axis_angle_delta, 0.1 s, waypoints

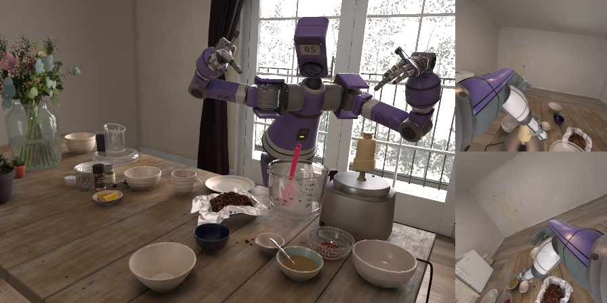R 382 -415 473, 81 38 -46, 47 -88 11, 42, tips 15 8 124, 16 86 125, 6 43 74, -10 40 66. L 538 50 454, 3 -80 -59, -87 27 -41, 96, tips 15 12 123, 21 -106 124, 4 -106 125, -13 -107 122. Camera 1591 -619 539, -95 16 -28, 16 99 3

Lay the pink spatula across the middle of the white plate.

right position: 4.5 0.2 -0.2; rotation: -0.37 0.02 0.93 9.7; gripper: 3.3; thumb: 0.0 0.8 0.0; index: 0.0 -1.0 0.0; middle: 0.0 0.0 0.0; ring: 0.0 0.0 -0.2
left position: 0.0 0.0 0.0
